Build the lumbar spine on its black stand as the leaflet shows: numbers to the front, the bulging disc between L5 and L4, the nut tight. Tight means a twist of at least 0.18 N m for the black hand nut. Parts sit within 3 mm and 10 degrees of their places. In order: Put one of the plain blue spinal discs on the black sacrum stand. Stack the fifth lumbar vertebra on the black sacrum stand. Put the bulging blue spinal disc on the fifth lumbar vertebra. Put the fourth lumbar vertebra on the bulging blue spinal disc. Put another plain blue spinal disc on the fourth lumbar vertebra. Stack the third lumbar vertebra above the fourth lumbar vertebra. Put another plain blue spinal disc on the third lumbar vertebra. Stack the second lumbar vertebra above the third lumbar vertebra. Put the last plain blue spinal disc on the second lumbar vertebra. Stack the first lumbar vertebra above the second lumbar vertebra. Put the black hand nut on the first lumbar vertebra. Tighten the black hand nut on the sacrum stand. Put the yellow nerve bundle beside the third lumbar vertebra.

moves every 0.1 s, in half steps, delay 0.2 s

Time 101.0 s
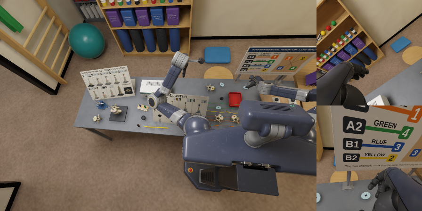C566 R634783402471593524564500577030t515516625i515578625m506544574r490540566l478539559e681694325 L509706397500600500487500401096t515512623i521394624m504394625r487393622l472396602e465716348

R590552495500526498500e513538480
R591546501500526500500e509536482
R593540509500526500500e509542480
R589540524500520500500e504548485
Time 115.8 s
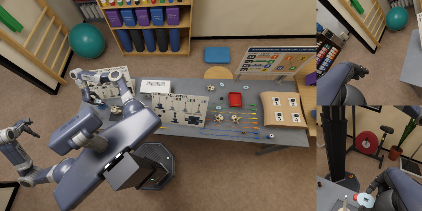C566 R348752372537593494487499401016t516523625i515565626m507544568r490542560l478540555e403706386 L280706310500600500568500426096t515512623i521394624m504394625r487393622l472396602e289716244

R530500497
R538500496
R538502496
R536504496
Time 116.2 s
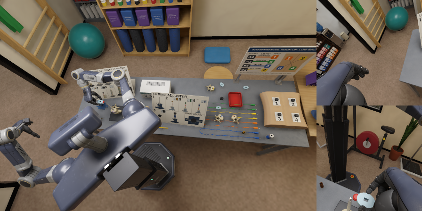C566 R352753372537593495487500401016t516523625i515565626m507544568r490542560l478540555e407706388 L280706310500600500568500426096t515512623i521394624m504394625r487393622l472396602e289716244

R528504497
R520504497
R512504498
R506504499
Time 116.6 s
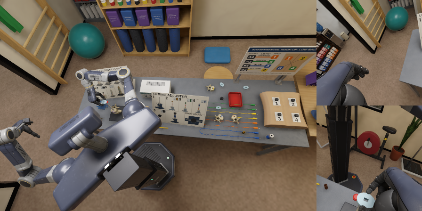C566 R359754371537593495487499401016t516523625i515565626m507544568r490542560l478540555e415708391 L280706310500600500568500426096t515512623i521394624m504394625r487393622l472396602e289716244

R504506497500498498500
R504506497
R502506500500500500500
R502506500
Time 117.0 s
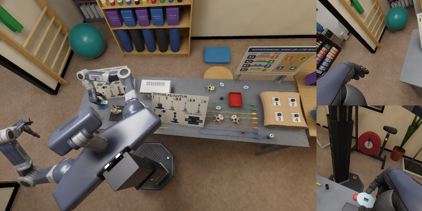C566 R360755371538592495488499401016t516523625i515565626m507544568r490542560l478540555e416709391 L280706310500600500568500426096t515512623i521394624m504394625r487393622l472396602e289716244

R504506499
R504506499t499505499e500494500
R504506499e500494500
Rt499505499i501493498e496502499
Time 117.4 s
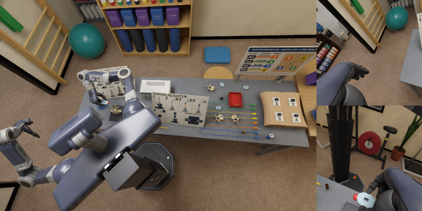C566 R360756371538593494487499401016t517524624i515565626m507544568r490542560l478540555e416710391 L280706310500600500568500426096t515512623i521394624m504394625r487393622l472396602e289716244

Ri500494498
Ri500495499
R502500498
R504506497
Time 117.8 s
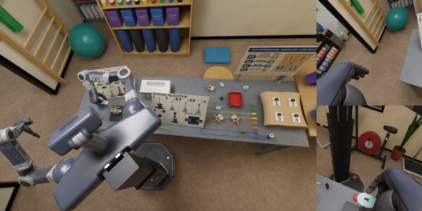C566 R360757371538592495487499401017t515523624i515565625m507544568r490542560l478540555e416709391 L280706310500600500568500426096t515512623i521394624m504394625r487393622l472396602e289716244

R504512497
R504516499
R504516499
R502514498
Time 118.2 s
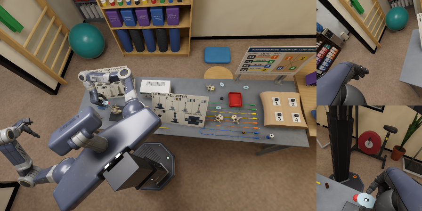C566 R360759371538593494487499401017t515523624i515565625m507544568r490542560l478540555e416710391 L280706310500600500568500426096t515512623i521394624m504394625r487393622l472396602e289716244

R502516498
R502526498
R502536498500500502500
R502550500e495518495
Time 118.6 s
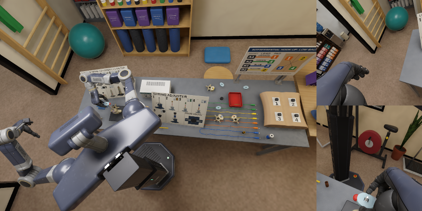C566 R360763371538592495487499401017t516523624i515565625m507544568r490542560l478540555e416712391 L280706310500600500568500426096t515512623i521394624m504394625r487393622l472396602e289716244

R504562499t501507499i501495499e493524493
R502564498e490532489
R502566498t500506499e490528489
R502564500t500507499
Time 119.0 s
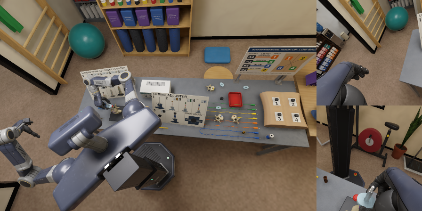C566 R360775371537593495487499401017t516523624i515565625m507544568r490542560l478540555e415717390 L280706310500600500568500426096t515512623i521394624m504394625r487393622l472396602e289716244

R502560500t500508499r500500499
R504548499t500507499m500500499l501500499
R504534497t500506499l501500500
R502522498500498500500m499500500
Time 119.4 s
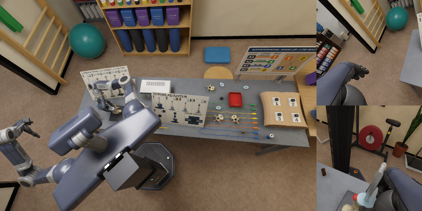C566 R360789371537593494487499401017t516523625i515565626m507544568r490542560l478540555e413724388 L280706310500600500568500426096t515512623i521394624m504394625r487393622l472396602e289716244

R502512498r500500501
R502504498500498502500
hold
hold
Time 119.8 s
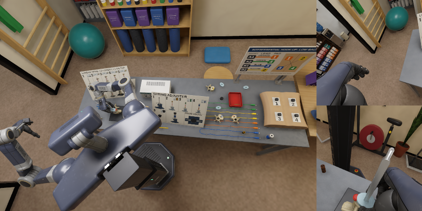C566 R360794371537593495488499401017t516522625i515564625m506544567r490542560l479540555e412726386 L280706310500600500568500426096t515512623i521394624m504394625r487393622l472396602e289716244

Lm500501500
R502500500 Li498500500m500515500r500508501l500501501
Li496500500m500547485r500538496l502520507
Li495500500m501554465r502563471l505552498
Lm502540454r502552450l507562471
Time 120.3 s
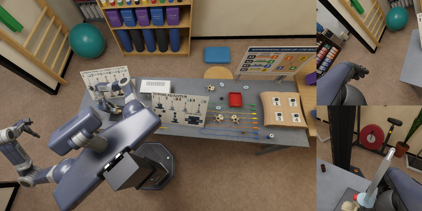C566 R360794371537593495489499401017t516522625i516564625m506544567r490542561l479540555e412726386 L280706310500600500568500426096t515512623i521394624m504398625r488395622l472396602e289716244

Li498500500m502517465r502525452l505540452
Lr501504474l502512464
Ll500499484
Lm500500499
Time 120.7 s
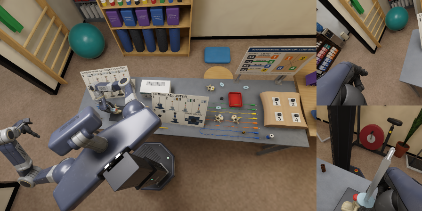C566 R360794371537593495489499401017t516522625i516564625m506544567r490542561l479540555e412727386 L280706310500600500568500426072t515512623i516396624m506455580r489460575l479462577e289716244

Rt500504499i500498499 Lt500492501i500508501r500500499l500499497
Rt500499500i500499500 Lt500488501i500511501
Rt500498500i500501500 Lt500487501i500512501
Rt500497500i500503500 Lt500496501i500505501
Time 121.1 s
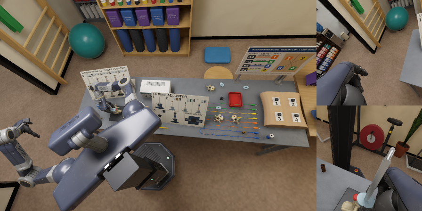C566 R360794371537593495489499401017t516522625i515565625m506544567r490542561l479540555e412727386 L280706310500600500568500426064t515507624i515400625m506457575r490460567l478461560e289716244

Rt500496500i500504500 Lt500485501i500516501m500500498r500499498l501500498
Rt500493500i500510500m500500502r500500501l500500501 Lt500498500i500502500m500500499r500499500l501500500
Rt499495500i499510500r500500502l500499502 Lt500487500i500512500m500500498r500500498l500500499
Rt499498500m500501503l500499503 Lt500503499i500496499m500500501r500500501l500501501
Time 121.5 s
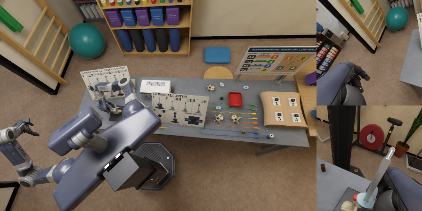C566 R360794371537593495489499401023t516518625i516568625m506544567r490542561l479540555e412727386 L280706310500600500568500426043t515493625i515415626m506456574r490460565l479460559e289716244

Rm500500505r499500502 Lt500496500i500505500r500501500
Ri500501500r499500502l500500502 Lt500505499i500494499r500500501
Rm500499503r500500502l500500502
Rt500501500
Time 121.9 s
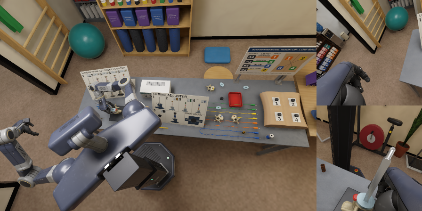C566 R360794371537593495489499401031t515515625i515577625m506544572r490541563l479539558e412727386 L280706310500600500568500426039t515491625i515417626m506457574r490460566l479461560e289716244

Rr500499501
Rr500499501
R502494500
R502486500
R498472500500506500500
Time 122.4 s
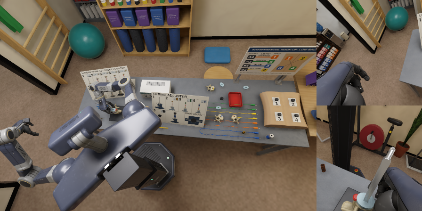C566 R360794371537593495489499401030t515515625i515578625m506543574r490541565l478539559e412727386 L280706310500600500568500426045t515495624i515412625m506457574r490460566l479461560e289716244

R496460501500512500500
R492450501498518500500e514476512
R490442502498526502500
R490436502498532502500
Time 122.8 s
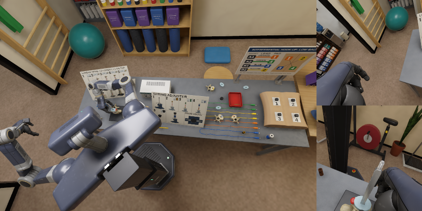C566 R359787371536593493483499402030t515516625i515578625m506543574r490540566l478539559e414725387 L280706310500600500568500426045t515495624i515412625m506457574r490460566l479461560e289716244

R490434502498534502500
R488436504498534502500e533480515 L513498508e500492500
R488438504497536505500e535478513 L530498521502496500500e495474495
R492442503497536505500 L549498538504494497500e495454495
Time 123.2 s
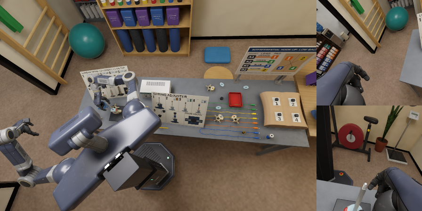C566 R356773371532593484459498409030t515516625i515578625m506543574r490540566l478539559e421720391 L280706310500600500568500426045t515495624i515412625m506457574r490460566l479461560e289716244

R497444505498536502500 L568498554505492495500e495438505
R501450508498536502500 L579498562505490495500e495428517
R506456511499536504500 L582498565505490495500e498422525
R514462512501536504500 L582498565505490495500e504418534
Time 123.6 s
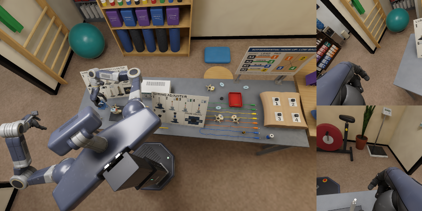C566 R353760372524594474436495423030t515516625i515578625m506543574r490540566l478539559e430715394 L292706320503600502572500430046t515495624i515412625m506456574r490460566l479461560e288707244

R520466513501536504500 L580498564505490495500e507436556
R523468516501536504500 L580498564507490495500e510454571
R525472518499536504500 L580500564507490495500e514460575
R529476517499536504500 L577500562507490495500e522466582
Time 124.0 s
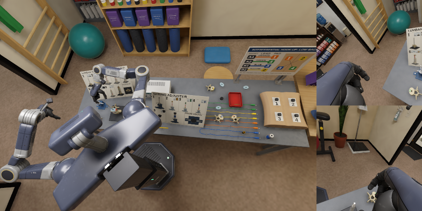C566 R356752375513594469417493444030t515516625i515578625m506543574r490540566l478539559e443713395 L310706335506600506577500436046t515495624i515412625m506456574r490460566l479461560e289690252

R533478517500534502500 L579500562507490495500e528466581
R536480518502534502500 L579500562505490495500e536464581
R538482520503536504500 L579502562506490497500e540474583
R540484522501536504500 L577506562508490497500e544486584
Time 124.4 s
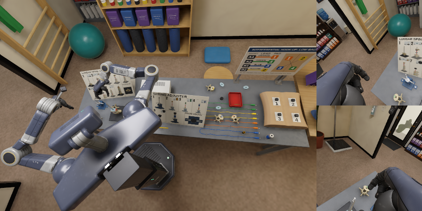C566 R362747380502595467405491469030t515516625i515578625m506543574r490540566l478539559e458711393 L328706349509599511582500442046t515495624i515412625m506457574r490460566l479461560e294681270

R540486522501536504500 L577512560509490494500e548494581
R542488521502536502500 L575518559509490494500e551500577
R544490519502534502500 L575524559508488497500e555508576
R544490521503534504500 L572532557510488496500e559514571
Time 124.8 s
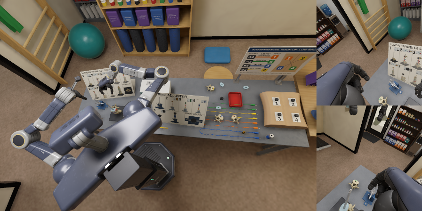C566 R370744385490595470401489496030t515516625i515578625m506543574r490540566l478539559e474709387 L345708364511598517586499449046t515495624i515412625m506456574r490460566l479461560e304676289

R546492523503536504500 L570542553510488496500e557520563
R546492523502536502500 L563554548509486494500e554528556
R546492523502536502500 L558564543510486496500
R548494522502536502500 L546576535510486496500
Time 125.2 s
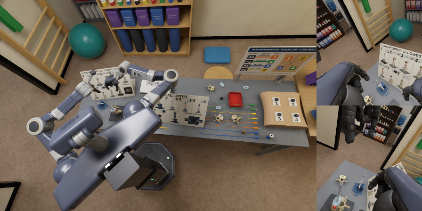C566 R380742391481595475404486523030t515516625i515578625m506543574r490540566l478539559e488706378 L361717377511596524590500457046t515495624i515412625m506456574r490460566l479461560e317679305

R550496522502536502500 L537586526512488496500
R551496524504536501500e540478451 L525586516510490496500e522546523
R551496524504534499500e536474449 L513580506508490497500e512540514
R548498520502532500500e529478455 L506566499506492499500e508534509
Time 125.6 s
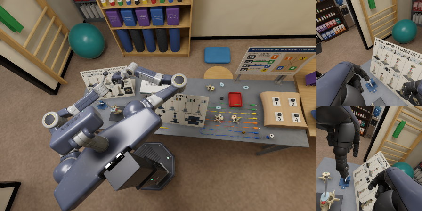C566 R391741397473595483414485549030t515516625i515578625m506543574r490540566l478539559e499704367 L371735385511594532594500467046t515495624i515412625m506456574r490460566l479461560e327689314

R542498519502530502500 L503550495504496499500e507526507
R535498516502524500500 L499528496
R526498510502518500500 L499510496502498500500
R515498504502512500500
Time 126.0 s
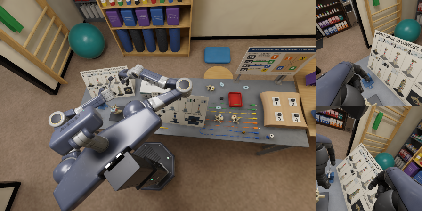C566 R401740403470595492429483568030t515516625i515578625m506543574r490540566l478539559e506698356 L373748386511593535596500472046t515495624i515412625m506456574r490460566l479461560e329696316

R506498501
hold
hold
hold
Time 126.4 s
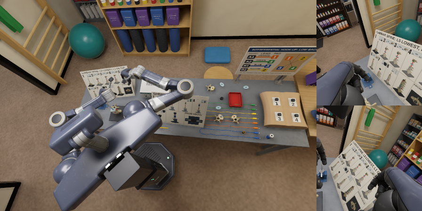C566 R404740404470595495434483573030t515516625i515578625m506543574r490540566l478539559e508697353 L373749386510593536596500472046t515495624i515412625m506456574r490460566l479461560e329697317

hold
hold
R497498494 L499498494
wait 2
R499498496
